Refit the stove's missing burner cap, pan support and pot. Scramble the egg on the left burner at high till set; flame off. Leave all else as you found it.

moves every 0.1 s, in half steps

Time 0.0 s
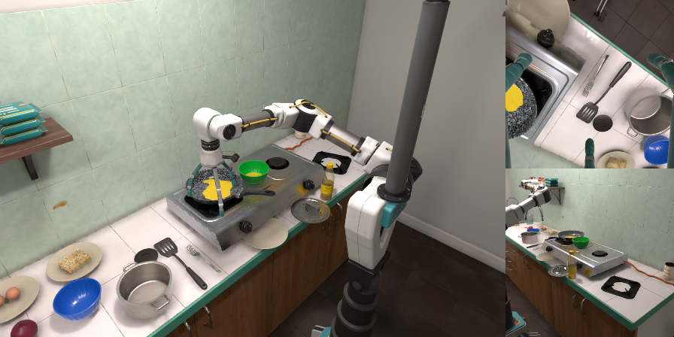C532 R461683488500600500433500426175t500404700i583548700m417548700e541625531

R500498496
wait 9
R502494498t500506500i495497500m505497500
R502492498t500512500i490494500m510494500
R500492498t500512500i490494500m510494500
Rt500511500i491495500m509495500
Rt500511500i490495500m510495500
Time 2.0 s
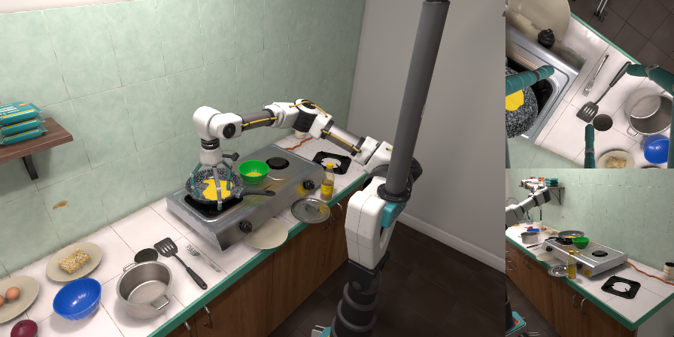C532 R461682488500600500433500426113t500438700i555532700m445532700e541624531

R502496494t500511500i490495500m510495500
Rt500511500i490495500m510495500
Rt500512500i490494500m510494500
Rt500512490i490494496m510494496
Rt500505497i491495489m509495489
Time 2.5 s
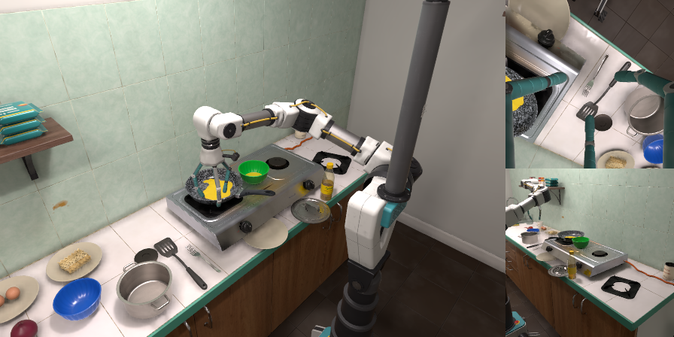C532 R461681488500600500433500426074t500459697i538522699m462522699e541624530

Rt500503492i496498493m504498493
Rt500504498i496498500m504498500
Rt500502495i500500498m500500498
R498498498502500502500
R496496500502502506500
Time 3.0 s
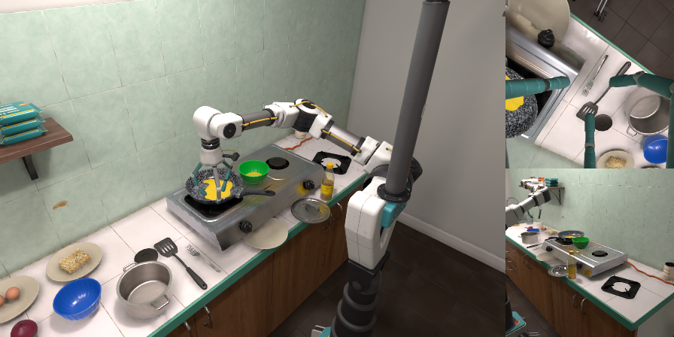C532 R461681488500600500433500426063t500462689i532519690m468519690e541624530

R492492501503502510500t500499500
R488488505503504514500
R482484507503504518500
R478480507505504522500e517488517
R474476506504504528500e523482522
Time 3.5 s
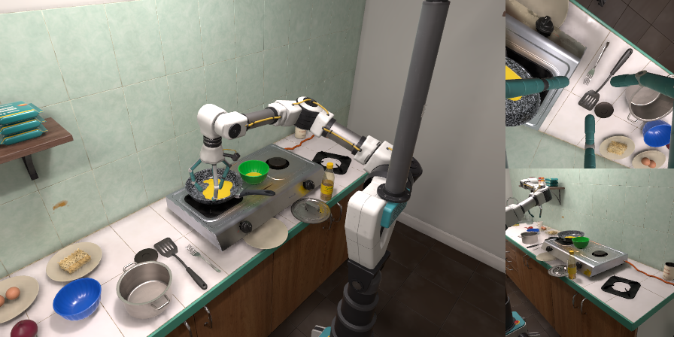C532 R457679490489599502431494427064t500462689i533519689m467519689e544623533

R474470506504504532500e528482528
R472462504504502536500e534482532
R474456502503500540500e538478535
R476450496501498544500e544474537
R481442489499496548500e549476541
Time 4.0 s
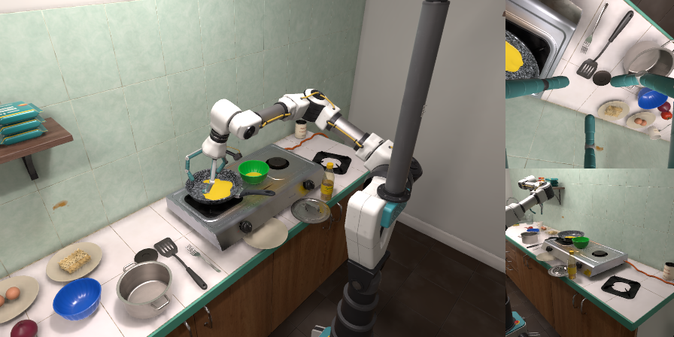C532 R449671491462592505434477428065t500462689i533519689m467519689e551617540

R487436479497492550500e553478544
R496430468495486550500e557478544
R507428450491480549500e561478544
R514436435485476549500e559488546
R509462426473474544500e547512547
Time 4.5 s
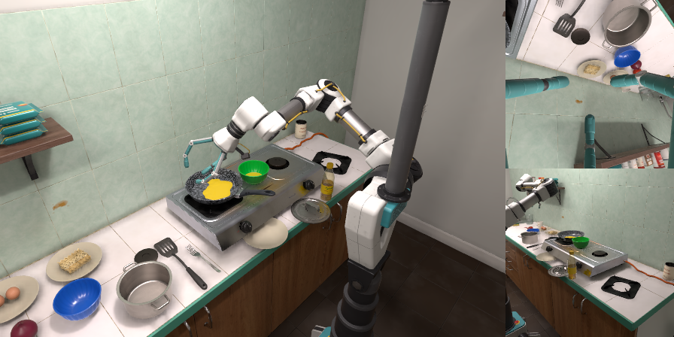C532 R446656485433575497452455425065t500462689i533519689m467519689e564612549

R491498425460476535500e523544546
R467534430448476525500e495578542
R452564433441476514500e477606539
R452582435437476510500e470628534
R462584433437474510500e470640528
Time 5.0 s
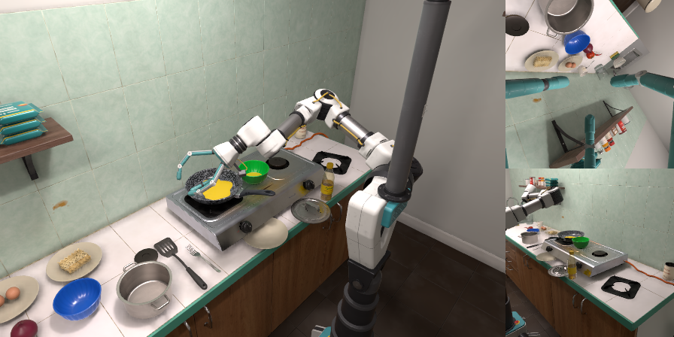C532 R441659468423552464477424440065t500462689i533519689m467519689e563627557

R480560441445468518500
R497512456464466534500e498624526
R512460477489468551500e514588525
R526422494510472565500e526558526
R538408501521474572500e530548526
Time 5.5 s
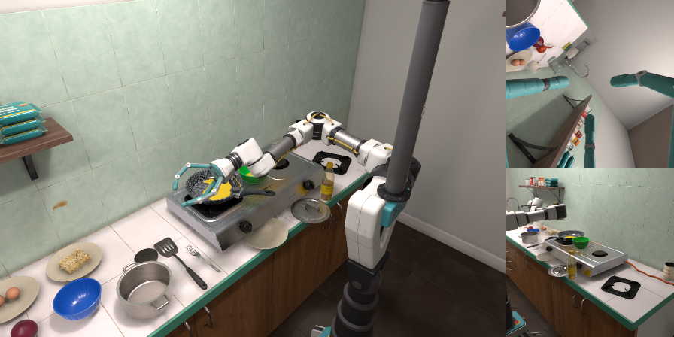C532 R439659457427519434513409460065t500462689i533519689m467519689e562650562

R548416503529476572500
R558434496534476566500
R573456481536472559500e531520520
R591484462539468547500e525508516
R603518451544464535500e523496514
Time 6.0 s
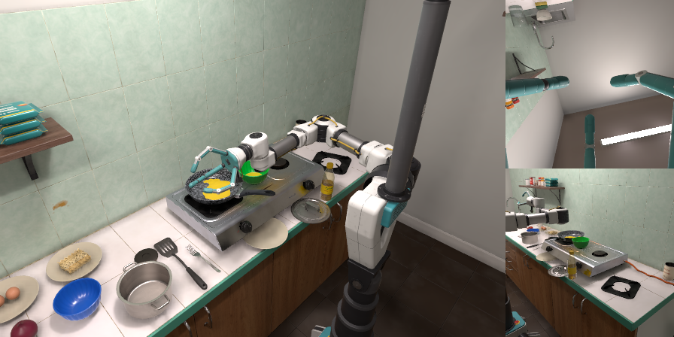C532 R454645454437504423559438448065t500462689i533519689m467519689e569655567

R614548447548460525500e523490514
R619570454553460520500e527492516
R622588470557462518500e533498518
R619600490561464518500e539502521
R612610509565468518500e541508521
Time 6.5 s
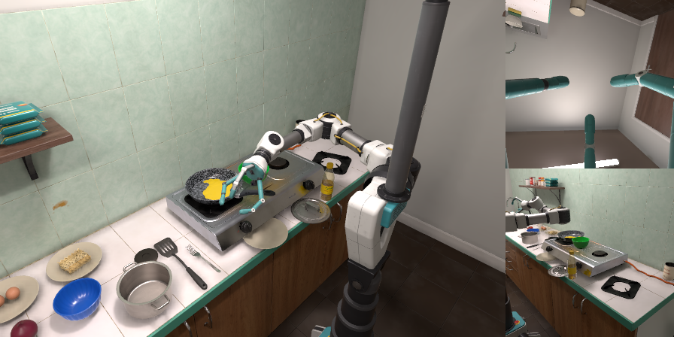C532 R481661446457527414582471450065t500462689i533519689m467519689e575653570

R598616529567472518500e543510521
R581622547567480518500e543514519
R562620566567486516500e545510519
R547616581569492515500e541512517
R532606596569498513500e539508515
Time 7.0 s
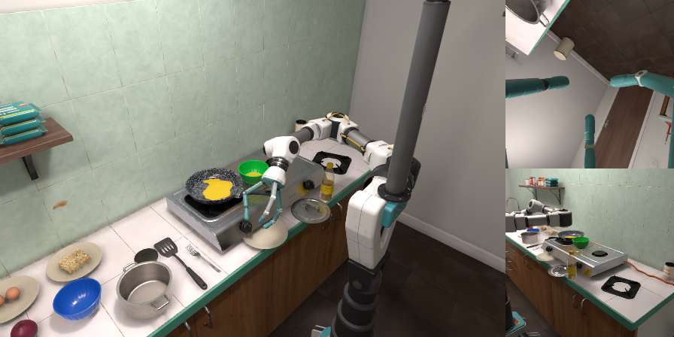C532 R498690459462560430590507457065t500462689i533519689m467519689e585656575

R517596607567502512500e539508515
R506582617563508514500e541504513
R500568622561512514500e537504510
R494552624559516514500e537502512
R490536624555518514500e532506508
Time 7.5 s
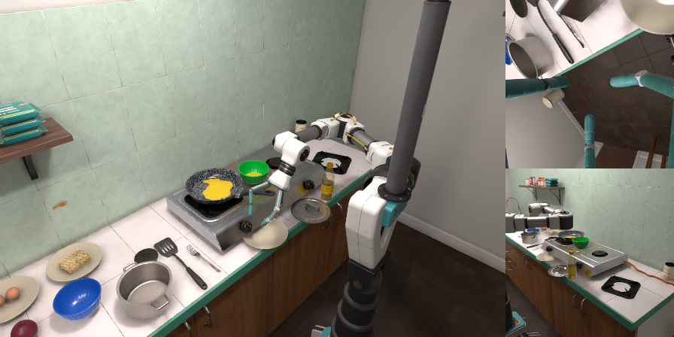C532 R500708484452579462586533462065t500462689i533519689m467519689e593658578

R488522623551520513500e534504508
R490512618547522515500e532506506
R490502614543524515500e530504506
R491494604539522515500e526504504
R492488596535522514500e528504506
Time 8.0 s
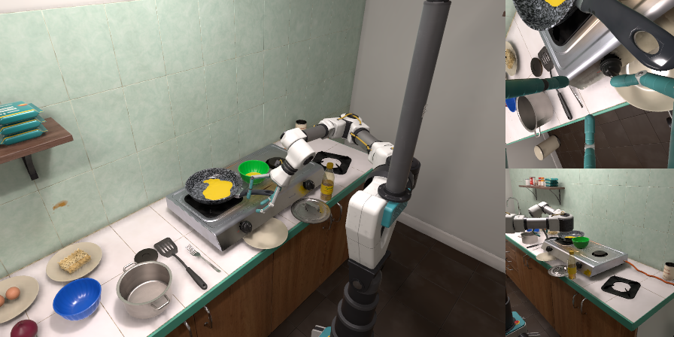C532 R496712516439580502574557465064t500462689i533520689m467519689e600659579

R494482586531520512500e526502506
R499480576527520512500e522504503
R500480566523518512500e518504501
R500482556521516509500e520504505
R501482544517512509500e518502503
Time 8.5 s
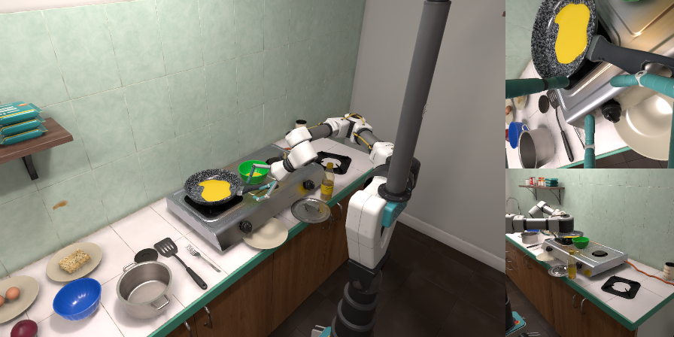C532 R495708535434571526564570468064t500462689i533519689m467519689e603659580

R500484532512510507500e512502501
R501488520508506505500
R499492510506504502500
hold
hold
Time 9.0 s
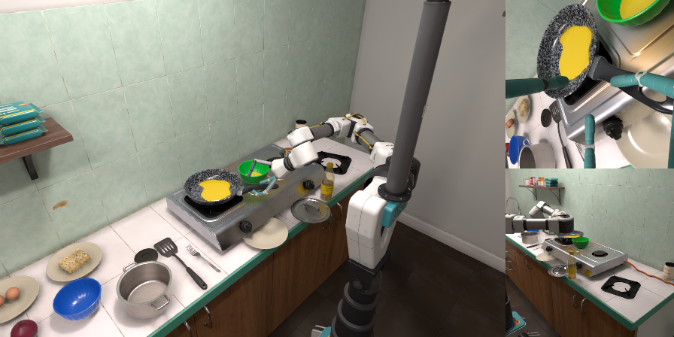C532 R495706540434567533560574470064t500462689i533519689m467519689e604659580

hold
hold
hold
hold
hold
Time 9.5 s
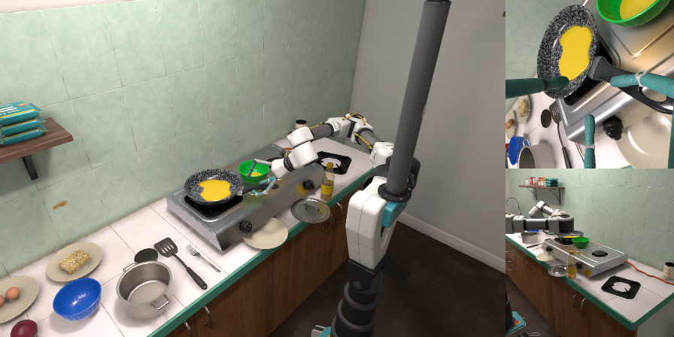C532 R495706540434567534560574470064t500462689i533519689m467519689e604659580

hold
hold
R498502500500498500500
R494508506500496500500
R487518513500492500500
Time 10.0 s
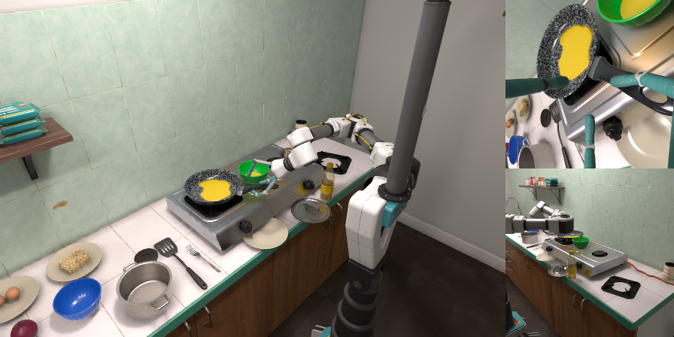C532 R495706541433567533560574471064t500462689i533519689m467519689e605660580

R481528519500490500500
R476536526500486500500
R472542530500484500500
R470546534500482500500
R468550534500482500500
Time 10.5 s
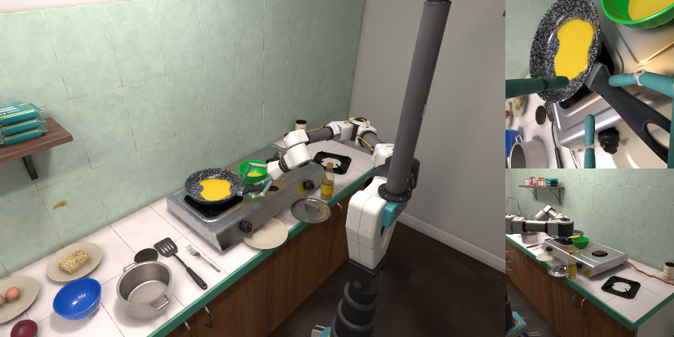C532 R489714547431567526563574477064t500462689i533518689m467519689e610664581

R466546532500482502500
R470542528500484504500
R474538522502486504500
R477532517502490506500e514514499
R481524509503494508500
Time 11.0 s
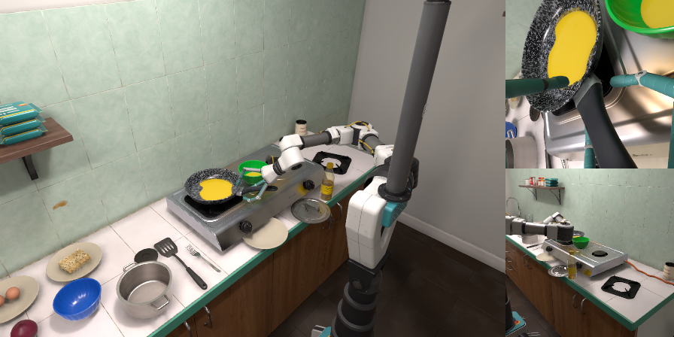C532 R482724552427566518564575484064t500462689i533519689m467519689e614669580

R486518503503498508500
R492512499502498506500
R494506498502500506500
hold
R498500496
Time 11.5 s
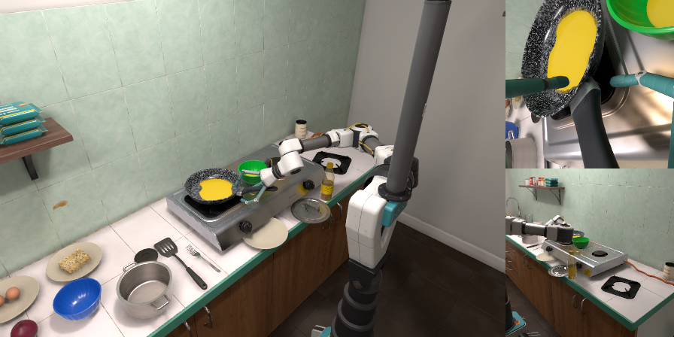C532 R480727553424562518561578486064t500462689i533519689m467519689e614671580

hold
R500498498500500500500
R500498498
hold
hold
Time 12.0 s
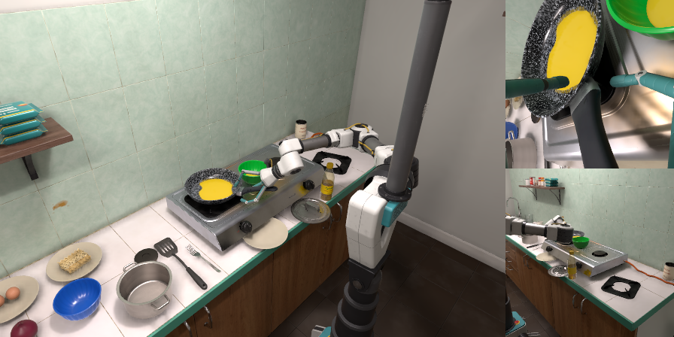C532 R480727553424562518561578486064t500462689i533519689m467519689e614671580

hold
hold
hold
hold
R499498488500510502500t500501497i499499497m501499497
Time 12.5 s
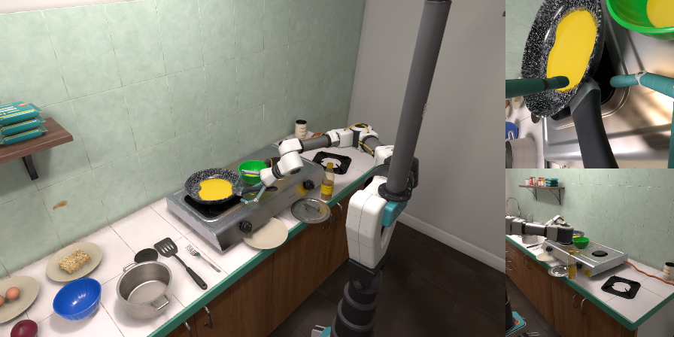C532 R480727553424562518561578486064t500462689i533519689m467519689e614671580

R499496482500520502500t500504499i495497499m505497499
R499496482502518502500t500516495i481489494m519489494
Rt500504487i497498487m503498487
hold
R500498498500502500500t500491504i507504489m493504489
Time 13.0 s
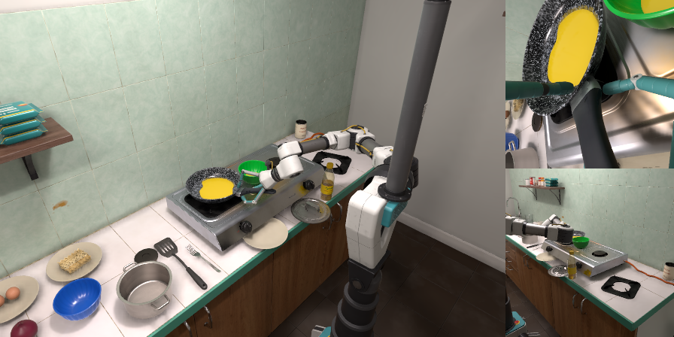C532 R480726552426562525559578480047t500469675i525514675m475514676e610673579

R500498498t500506497i494497497m506497497
Rt500520489i481489493m520489493
Rt500528480i473484487m527484487
Rt500494495i507504497m493503496
Rt500484499i514508497m483506497
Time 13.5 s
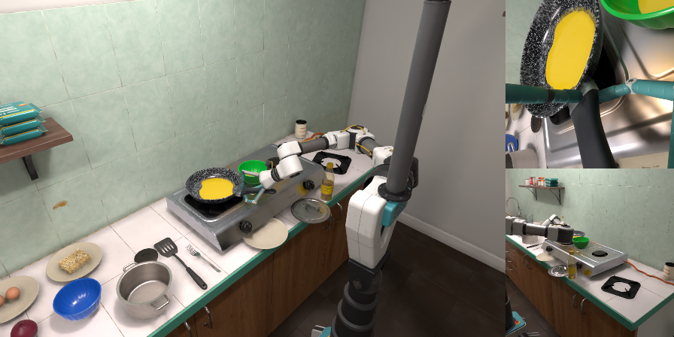C532 R480727552426563525559578480019t500484667i514509669m490511668e609673579

Rt500483501i517509498m480506498
Rt500495501i507503500m488504499
Rt500502501i498498501m501499501
R500502498t500504498i493496499m509496499
R500504496t500502499i496498500m507497501
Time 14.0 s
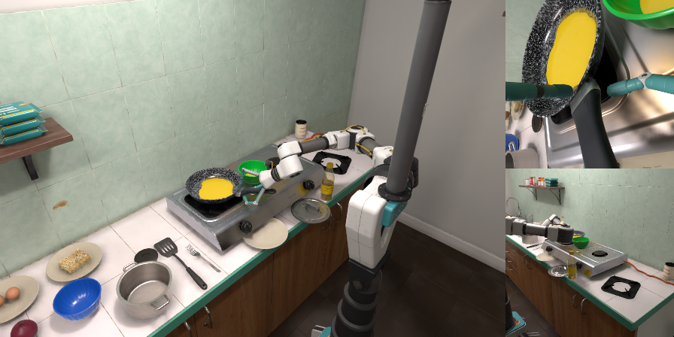C532 R480726552426562525559578480046t500472667i525514667m473515666e610673579

Rt500506500i494497501m507496501
Rt500510501i491495501m509495501
R500500498t500511501i490494501m510494501
Rt500511500i490494500m499501500
Rt500505496i494496495m507495495
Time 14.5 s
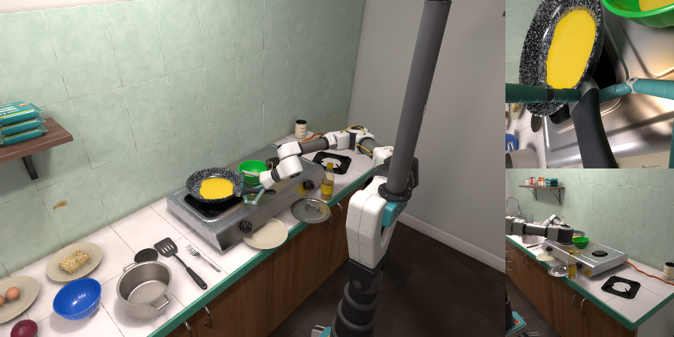C532 R480727552426562525559578480024t500482668i515509668m483510669e609674579

Rt500513489i484491487m518488487
Rt500521482i476485479m527483479
Rt500516489i481488486m516487488
R500494494t500514492i485488489m506487494
R500490496t500512494i487488490m501486496
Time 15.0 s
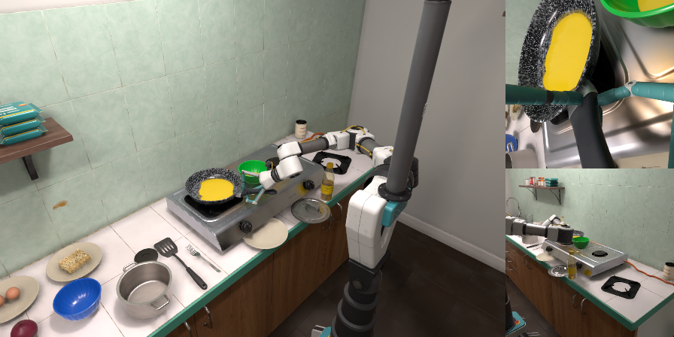C532 R480727552426563525559578480015t500485663i511509665m496512662e609674579

R498484496i488488490m500486497
R498476496t500513493i487487489m502484495
R498466496t500515492i486486487m506482492
R500462496t500516490i485485485m511480487
R500462496t500517490i484485485m512479486e510480505
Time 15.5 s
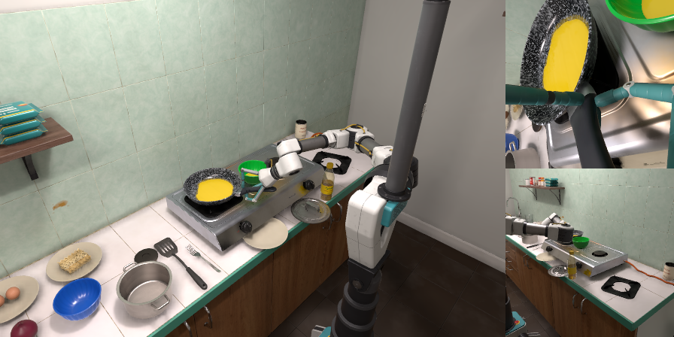C532 R480725552427563525560577480014t500487663i509508665m493512665e609672580

R502464496502500506500t500521488i480483483m516477484
Rm515476485
R502484498502500506500
hold
hold
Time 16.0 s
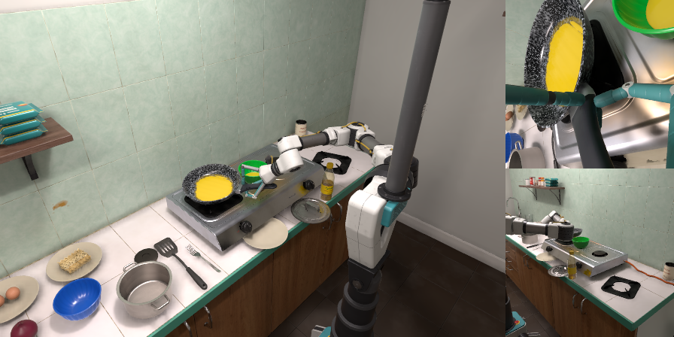C532 R480720552426562525559578480009t500489662i506505663m496512666e609669580

Rt500522489i482486486m513473483
R500500494500498500500t500513496i486492494m514485488
Rt500511498i489494496m511487491
Rt500495508i507505507m493499504
Rm493499503
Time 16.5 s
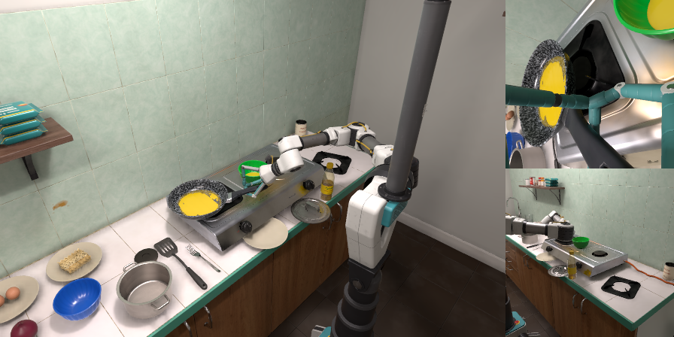C532 R480719552425562525559579480000t500494663i503501664m498508666e610669580

hold
Rm496498500
hold
hold
Rm498498500
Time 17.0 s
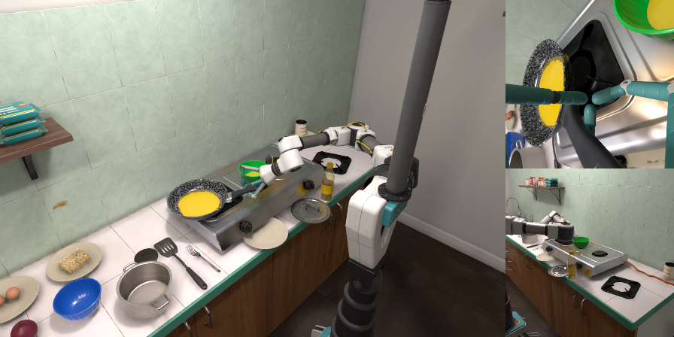C532 R480720552425562525559579480008t500490668i509505667m491505667e610669580

hold
hold
hold
hold
Rm500500501
